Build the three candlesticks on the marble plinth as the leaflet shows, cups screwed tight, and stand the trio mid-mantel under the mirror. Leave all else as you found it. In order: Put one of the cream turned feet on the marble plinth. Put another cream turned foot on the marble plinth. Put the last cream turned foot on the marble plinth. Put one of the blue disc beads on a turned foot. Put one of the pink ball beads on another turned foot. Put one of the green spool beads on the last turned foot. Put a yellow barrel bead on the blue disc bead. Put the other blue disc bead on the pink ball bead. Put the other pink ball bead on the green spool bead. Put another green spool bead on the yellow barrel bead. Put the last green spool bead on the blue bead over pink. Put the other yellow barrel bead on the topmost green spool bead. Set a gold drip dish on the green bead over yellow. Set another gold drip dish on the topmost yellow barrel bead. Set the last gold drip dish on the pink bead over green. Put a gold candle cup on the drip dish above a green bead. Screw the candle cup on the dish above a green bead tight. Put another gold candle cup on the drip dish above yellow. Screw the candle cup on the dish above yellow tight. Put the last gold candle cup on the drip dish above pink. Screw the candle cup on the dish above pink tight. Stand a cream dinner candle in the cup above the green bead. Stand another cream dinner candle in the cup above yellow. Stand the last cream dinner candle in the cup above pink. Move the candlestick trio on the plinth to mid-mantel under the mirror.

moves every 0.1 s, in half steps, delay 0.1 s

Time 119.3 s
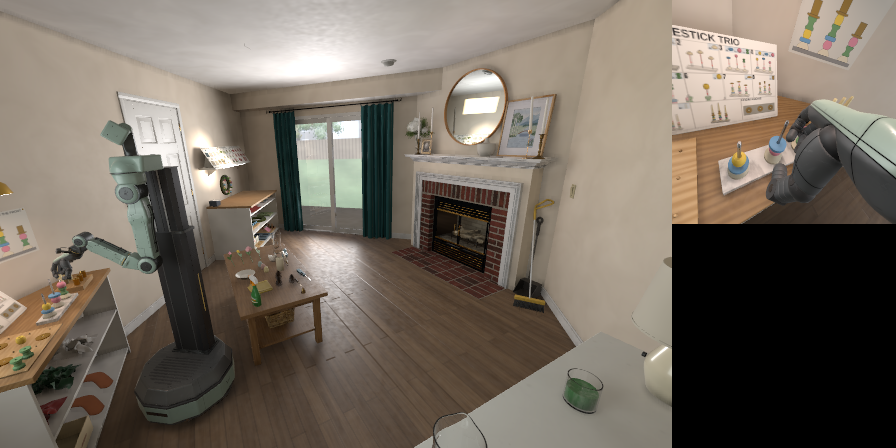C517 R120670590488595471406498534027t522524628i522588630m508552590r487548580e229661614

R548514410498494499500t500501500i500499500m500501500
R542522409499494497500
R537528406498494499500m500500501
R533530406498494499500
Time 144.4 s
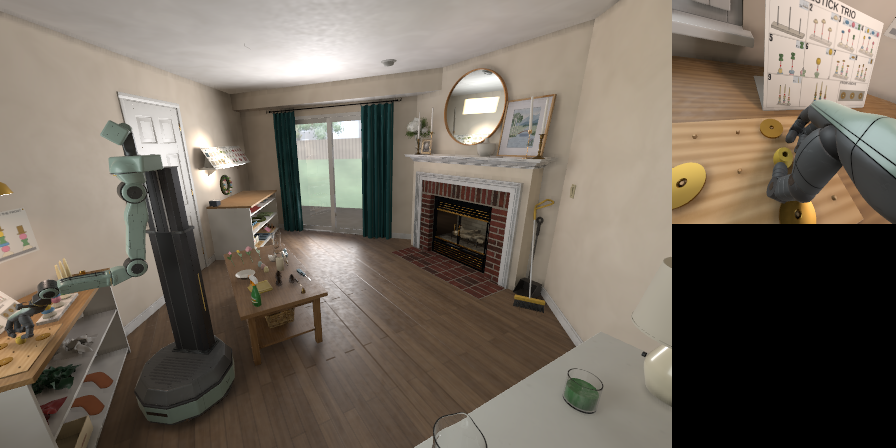C517 R122711523494594468402500517024t522527629i522586630m508553589r487548580e217659602

hold
hold
hold
Rt500503500i500497501
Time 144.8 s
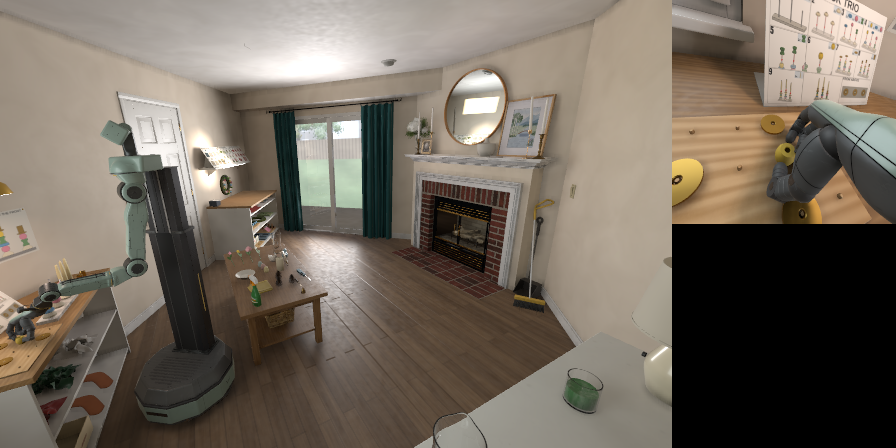C517 R122714523494594468402500518024t522527629i522586630m508553589r487548580e217659602

Rt500505500i501496501
Ri501495500
Rt500503500i501495500
Ri501495500
Rt499502500i500495500
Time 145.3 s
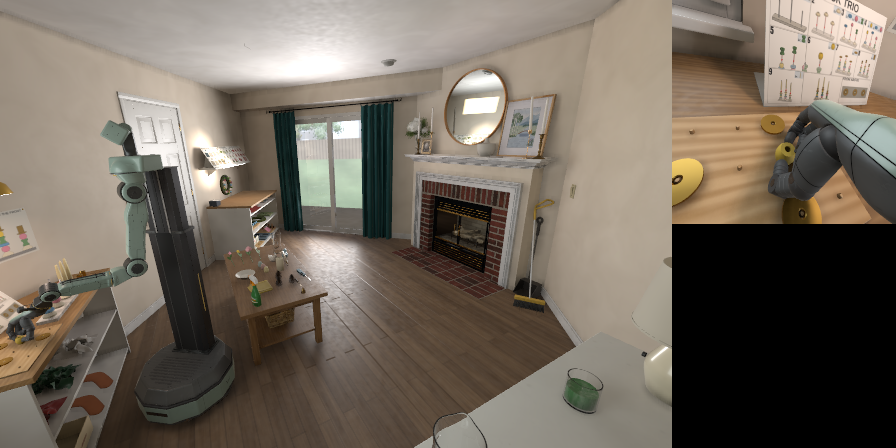C517 R122714523494594468402500518016t523531629i523580631m508553589r487548580e217659602

Rt500500499i500498499
R500502500t500503498i500496497m500500497r500500497
Rt501507497i501493496m500500496r500500496
Rm500500496
